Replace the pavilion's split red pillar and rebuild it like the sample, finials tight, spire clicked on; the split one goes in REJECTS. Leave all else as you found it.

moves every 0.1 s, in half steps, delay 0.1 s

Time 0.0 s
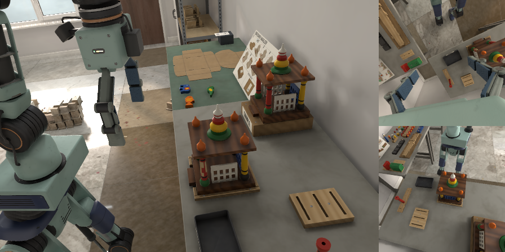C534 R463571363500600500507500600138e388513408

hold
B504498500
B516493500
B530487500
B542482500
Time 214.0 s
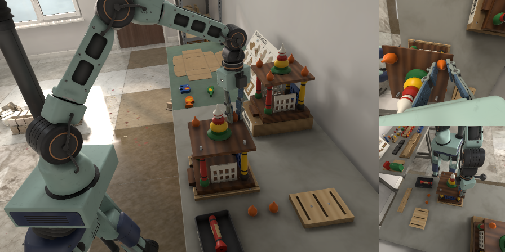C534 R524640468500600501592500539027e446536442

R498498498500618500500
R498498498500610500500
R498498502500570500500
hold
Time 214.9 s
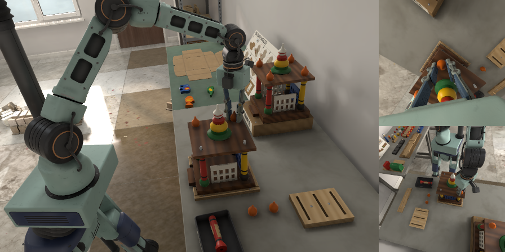C534 R523640468500600500584500446027e443539448

hold
hold
R500500500
R500486498
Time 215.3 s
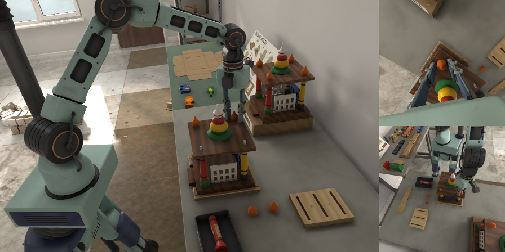C534 R523639468500600500584500445036e443539448

R500468498500496500500
R499446496500476500500
R504436483500452500512
R518454447500428500500
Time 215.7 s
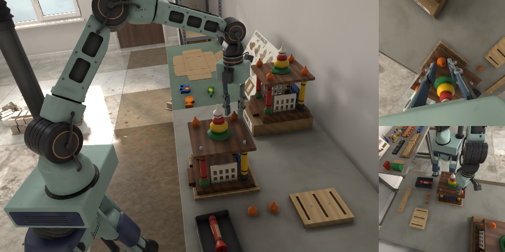C534 R523633468500600500588500452036e442537446

R533480408500414500500
R540496389500408502500
R540500387500408500500
R540502389500406500500e533496449
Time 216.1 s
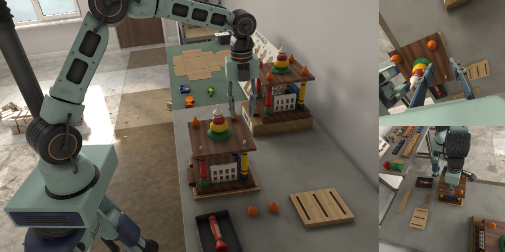C534 R529627451500600500599500511048e446532435

R538504389498404500500
R539514391498400500500
R537526395500396498500
R533542408500394500500
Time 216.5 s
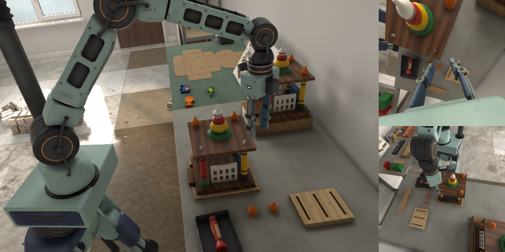C534 R538628426499600500567501574048e454532423

R527556421498392500500
R523574436500390498500
R517586453500392498500
R511602466500394500500
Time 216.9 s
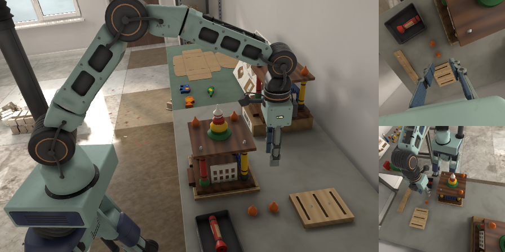C534 R544640409500600500492500600048e463537411

R507610481500398500500
R505612491500406498500
R502602498500418498500
R500576500500440498500
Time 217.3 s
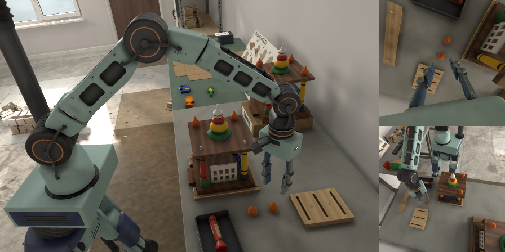C534 R546663404499600500425499567048e472546403

R500546500500462498500
R498520500500482498500
hold
hold
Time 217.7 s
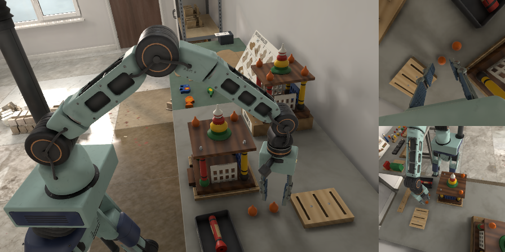C534 R546675404500600500408500539048e476551400

hold
hold
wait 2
R500510500
R502522500
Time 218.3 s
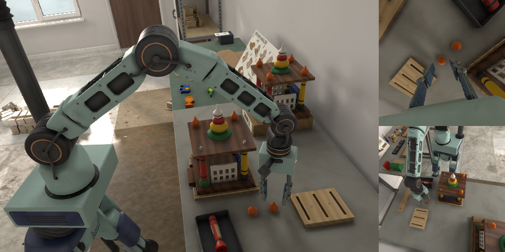C534 R546675404500600500408500539048e476551400

R502534500
R502540500
R500534500
R500524500500500500473
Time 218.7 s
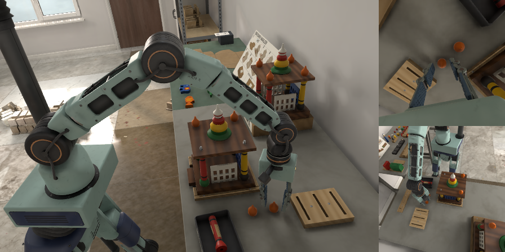C534 R546683404500600500408500539048e478555400

R500512500
R500506500
hold
hold
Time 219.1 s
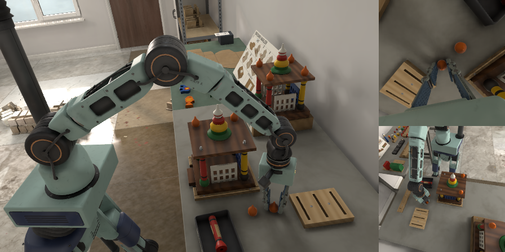C534 R546685404500600500408500539027e479557400

hold
hold
R500500500500500500490
hold
hold
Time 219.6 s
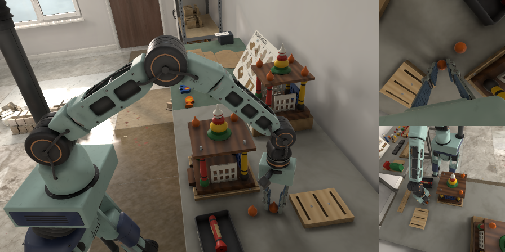C534 R546685404500600500408500539027e479557400

R500486500500494500500
R500466500500486500500e489480506
R500436500498464500500e477464497
R498412500498440500500e469454482
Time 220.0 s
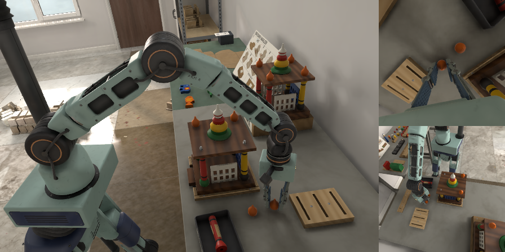C534 R546680404500600500405500531027e478555401

R498394498500424502500e464448475
R498384500500416502500e462450473
R495380509500408502500
R487386518500402502500
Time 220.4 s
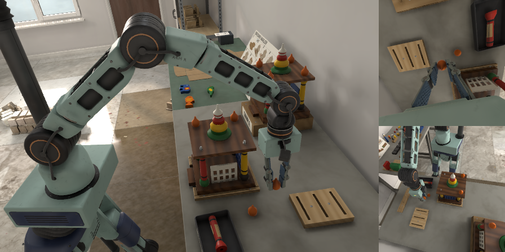C534 R546656404501600500404501473027e470544396

R472400532498396502500
R457418551498392502500
R442444571500394502500
R433464583500398502500
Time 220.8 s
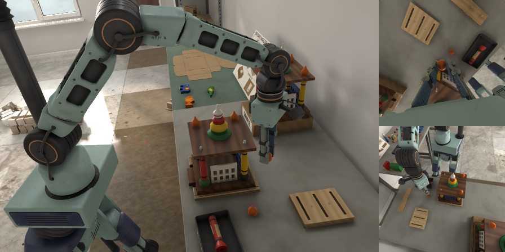C534 R539636413501600499451500413027e460534393

R430484585500408502500
R435496582500420502500
R450502562500444502500
R469500537500466502500
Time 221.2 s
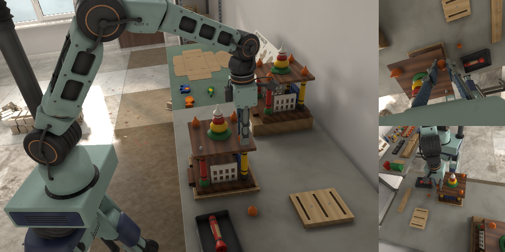C534 R524633431501600499514499401027e452527395

R486500516502484502500
hold
hold
R500500500500500500500
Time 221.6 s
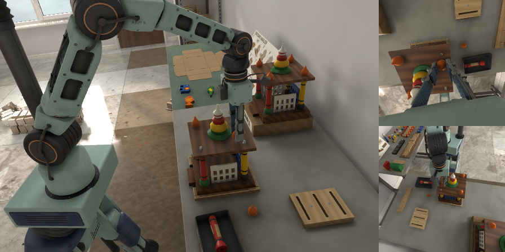C534 R521633434500600500524500403027e451526395

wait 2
R510502501
R522506501
R527508502
R524506500
